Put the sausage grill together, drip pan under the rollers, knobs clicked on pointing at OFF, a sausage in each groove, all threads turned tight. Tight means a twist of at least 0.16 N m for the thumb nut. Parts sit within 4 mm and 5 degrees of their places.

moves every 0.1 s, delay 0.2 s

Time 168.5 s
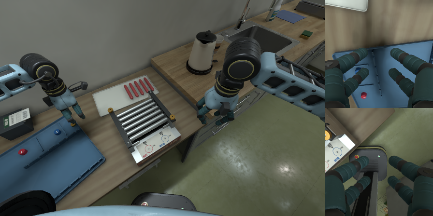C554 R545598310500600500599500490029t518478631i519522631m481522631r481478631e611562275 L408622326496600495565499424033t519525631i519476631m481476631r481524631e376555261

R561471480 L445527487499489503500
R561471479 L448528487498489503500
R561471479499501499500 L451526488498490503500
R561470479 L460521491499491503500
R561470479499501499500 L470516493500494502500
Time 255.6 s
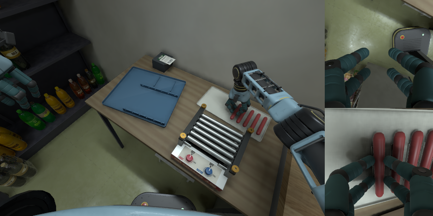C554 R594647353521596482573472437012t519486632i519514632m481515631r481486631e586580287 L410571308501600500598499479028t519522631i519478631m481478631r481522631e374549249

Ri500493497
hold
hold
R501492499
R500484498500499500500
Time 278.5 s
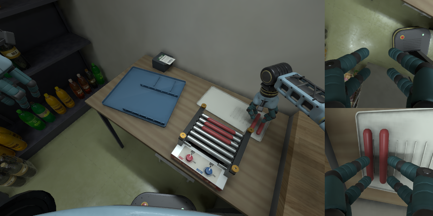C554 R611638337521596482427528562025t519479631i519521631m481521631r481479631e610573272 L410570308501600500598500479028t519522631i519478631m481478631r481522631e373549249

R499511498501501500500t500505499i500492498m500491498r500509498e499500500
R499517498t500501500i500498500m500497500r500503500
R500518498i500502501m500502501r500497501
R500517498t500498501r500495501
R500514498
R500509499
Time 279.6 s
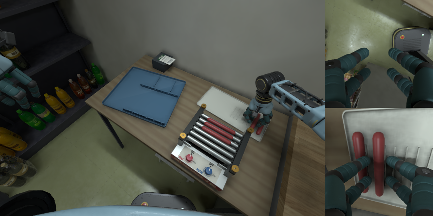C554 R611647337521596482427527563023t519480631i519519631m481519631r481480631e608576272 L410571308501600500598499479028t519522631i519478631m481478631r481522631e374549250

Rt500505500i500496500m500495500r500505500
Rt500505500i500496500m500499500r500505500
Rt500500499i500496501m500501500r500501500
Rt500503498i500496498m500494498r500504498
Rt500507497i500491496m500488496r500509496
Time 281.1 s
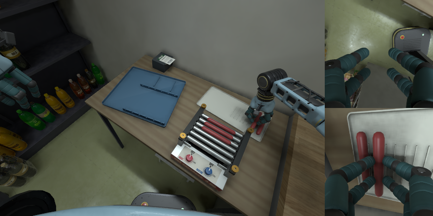C554 R610640336520597483430526566010t519487631i519513630m481513631r481487631e611573270 L410571308501600500598500479028t519522631i519478631m481478631r481522631e373549249

R469445482507530506500
R467446480508532506500
R464451478509532505500
R460459476509532504500e512488483
R454473473509532503500
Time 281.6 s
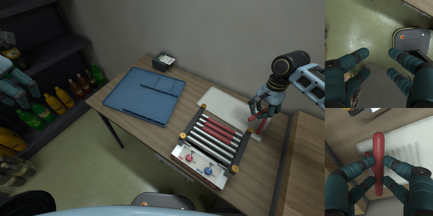C554 R597618329506599489460512591010t519487631i519513630m481513631r481487631e618568262 L410571308501600500598499479028t519522631i519478631m481478631r481522631e373549249

R448487471509532503500
R444501469509532502500
R443510468510532501500
R442517468510532500500
R443520468510531499500
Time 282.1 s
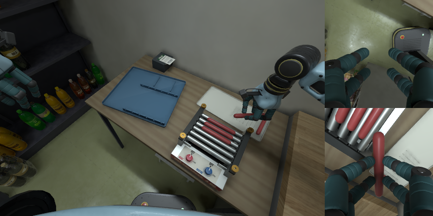C554 R576610318502600503507497600010t519487631i519513630m481513631r481487631e621567256 L410571308501600500598500479028t519522631i519478631m481478631r481522631e374549250

R445521470509530498500
R450519472508527498500
R460515478506522498500
R472510484505516499500
R485506491
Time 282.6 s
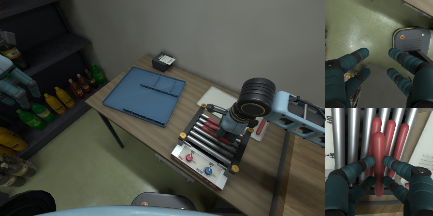C554 R553619306510598515549482585010t519487631i519513630m481513631r481487631e614577264 L410571308501600500598500479028t519522631i519478631m481478631r481522631e374549250

hold
hold
hold
hold
R500504498
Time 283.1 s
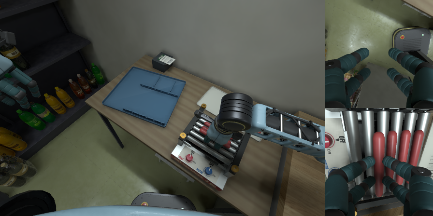C554 R547621303512598517557479579010t519487631i519513630m481513631r481487631e611580266 L410571308501600500598500479028t519522631i519478631m481478631r481522631e374549250

R500510497
R500513497
R500513498
R501508499
R501504500t500504499i500493497m500494498r500507497e500498501
R500500499t500501499i500498499m500498499r500502499
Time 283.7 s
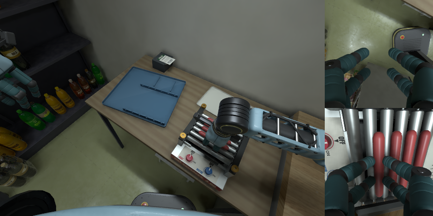C554 R547625302512598517557479579010t519487631i519513630m481513631r481487631e611581265 L410571308501600500598499479028t519522631i519478631m481478631r481522631e374549250

R499499498t500499500i500501500m500501500r500499500
R499499498500500500500t500497500i500503500m500503500r500497500
R500499498t500496500i500504500m500504500r500496500
Rm500503500
Ri500501500
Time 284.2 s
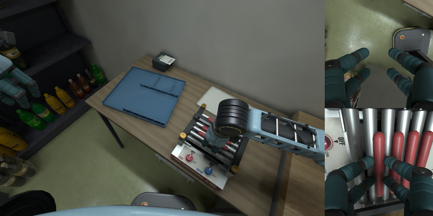C554 R547625302512598517557479579014t519485631i519516631m481515631r481485631e611581266 L410570308501600500598499479028t519522631i519478631m481478631r481522631e374549250

Rt500499500m500501500
R501499499i500501500r500499500
R500492499t500499500m500501500
R501485499r500499500
R508480502499496500500
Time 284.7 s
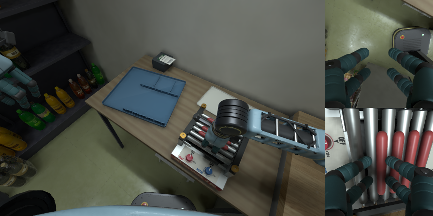C554 R547625302512598517557479579019t519482631i519518631m481518631r481482631e611580266 L410570308501600500598499479028t519522631i519478631m481478631r481522631e374549250

R518480506498491501500t500498500i500502500m500502500r500497500
R533482512496483502500
R547483518494476503500i500502500m500502500r500498500
R558484523492471503500
R562486525492469503500
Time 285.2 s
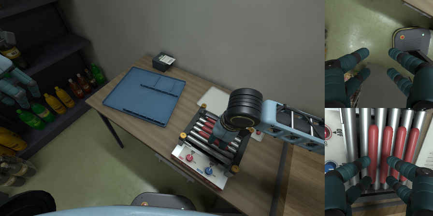C554 R552618304510598515549482585023t519480631i519520631m481520631r481480631e615576263 L410571308501600500598499479028t519522631i519478631m481478631r481522631e374549250

R563488526492468502500
R563491526492468501500
R562496526491467500500
R560503524491467499500
R556513523491467498500
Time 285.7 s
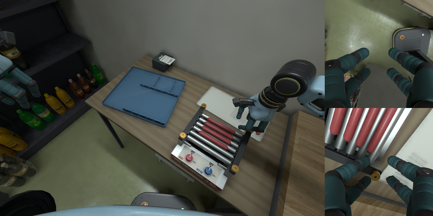C554 R581612316500600504502496600025t519480631i519521631m481521631r481479631e623565251 L410570308501600500598499479028t519522631i519478631m481478631r481522631e374549250

R551523521492467496500
R546536519492467495500
R542544517492467494500
R539549515493469494500e488511520
R535547514494471494500
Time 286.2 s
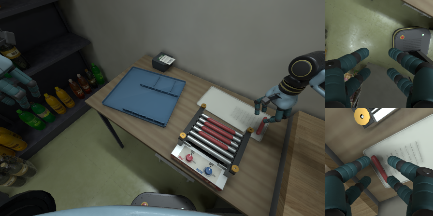C554 R604621326504600491454510588025t519480631i519521631m481521631r481479631e620568258 L410570308501600500598500479028t519522631i519478631m481478631r481522631e373549250

R527538511496476494500
R519527507497482495500
R510516503
hold
hold
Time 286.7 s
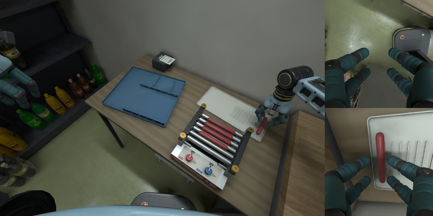C554 R617637331514598486427520565025t519480631i519521631m481521631r481479631e616571264 L410570308501600500598500479028t519522631i519478631m481478631r481522631e373549249

hold
hold
hold
R499505499
R499511499500499500500
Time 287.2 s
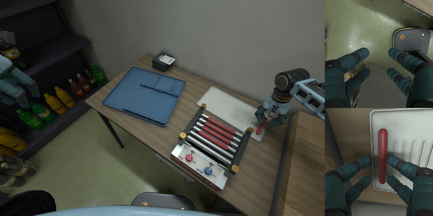C554 R618639332516598486426521564025t519480631i519521631m481521631r481479631e616572264 L410570308501600500598500479028t519522631i519478631m481478631r481522631e373549249

R499516498
R499517499
R499517498
R499515499
R500509499501500500500
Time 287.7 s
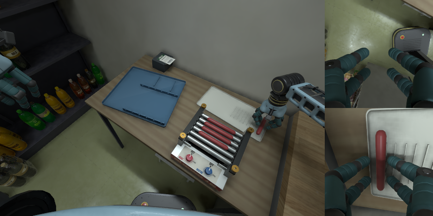C554 R618645331516598486425521563025t519480631i519521631m481521631r481479631e615574264 L410570308501600500598500479028t519522631i519478631m481478631r481522631e373549249

hold
hold
R500501499t500504500i500497501m500496500r500505500
hold
Rt500504500i500496500m500496500r500505500
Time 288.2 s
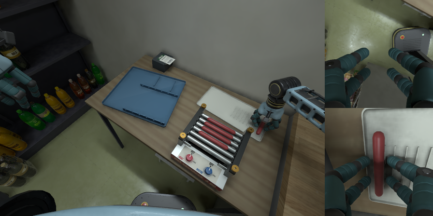C554 R618647332516598487425521563022t519481631i519519631m481519631r481480631e614575264 L410570308501600500598500479028t519522631i519478631m481478631r481522631e374549250

Rt500504500i500495500m500496500r500505500
Rt500504500i500495500m500496500r500505500
Rt500502500m500496500r500501500
Ri500497499m500498499r500503499
Rt500504498i500492497m500493497r500508497
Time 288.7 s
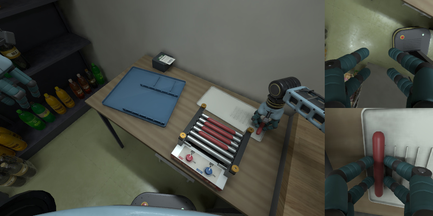C554 R617647331516598487425521563013t519485631i519515632m481514631r481485632e614575264 L410570308501600500598500479028t519522631i519478631m481478631r481522631e373549250

Rt500506498i500490496m500491496r500511496
hold
Rt500505498
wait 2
R500492499
R499482499500501500500
R495469497501505501500
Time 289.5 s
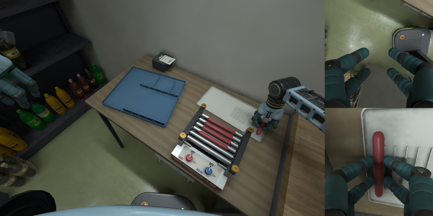C554 R617647331516598487425521563011t519486630i519513631m481513630r481487631e614575264 L410570308501600500598500479028t519522631i519478631m481478631r481522631e373549249

R490459495502510502500
R484450492504517503500
R479445489505523504500
R473446486505527505500
R469450484506528505500
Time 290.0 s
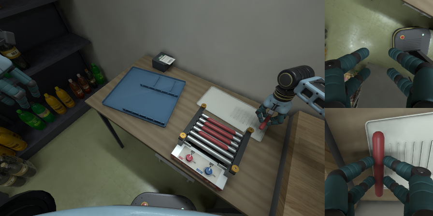C554 R612629329511599489437515576011t519486630i519513631m481513630r481487631e619569260 L410570308501600500598500479028t519522631i519478631m481478631r481522631e373549249

R463460481506529504500
R458469479507529504500e509488483
R451480476507529503500
R446488474507528503500
R442496472507528502500
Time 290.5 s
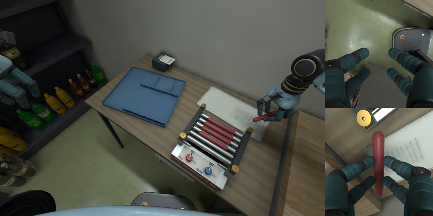C554 R596613322502600497475503597011t519486630i519513631m481513630r481487631e623564252 L410570308501600500598500479028t519522631i519478631m481478631r481522631e373549250

R440500471507528502500
R440504471507529501500
R440507471508529500500
R441511471508528500500
R441513472508528499500
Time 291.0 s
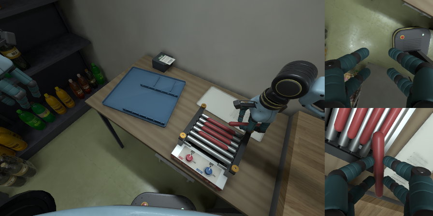C554 R570613310503600508517492598011t519486630i519513631m481513630r481487631e623566252 L410571308500600500598500479028t519522631i519478631m481478631r481522631e373549250

R444515473507527499500e475528533
R449515476506525498500e470528536
R460513481505519499500e474519530
R472509486503514499500e481511523
R485505492502508500500e489503513
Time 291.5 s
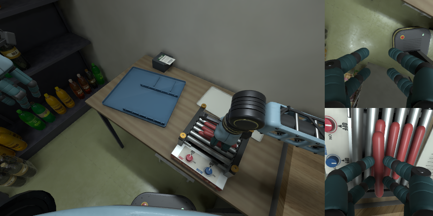C554 R547619299511598516552481583011t519486630i519513631m481513630r481487631e613578266 L410571308500600500598500479028t519522631i519478631m481478631r481522631e374549250

hold
hold
hold
hold
R501505498
R501510497
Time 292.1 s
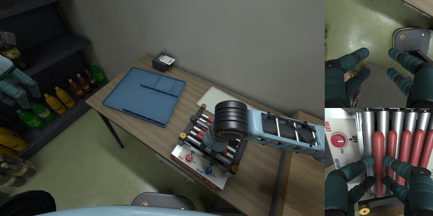C554 R543621298512598517558479579011t519486630i519513631m481513630r481487631e610579269 L410571308501600500598500479028t519522631i519478631m481478631r481522631e374549249

R501513497
R501512498
R501508499
R501504499t500503499i500493497m500494498r500507497
Rt500501499i500498499m500498499r500502499
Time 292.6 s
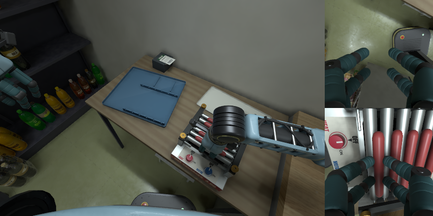C554 R543626297512598517558479579011t519486630i519513631m481513630r481487631e610580267 L410571308501600500598499479028t519522631i519478631m481478631r481522631e374549250

R500499498t500499500i500501500m500501500r500499500
Rt500497500i500503500m500503500r500497500
Rt500497500i500503500m500503500r500497500
hold
R500500499i500502500r500497500
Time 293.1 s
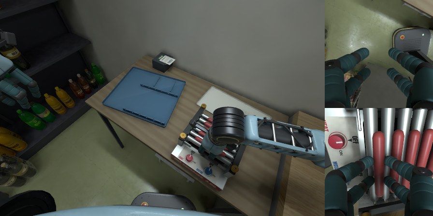C554 R543626297512598517558479579016t519484630i519516631m481516631r481484631e610580267 L410571308501600500598499479028t519522631i519478631m481478631r481522631e374549249

hold
hold
hold
hold
hold
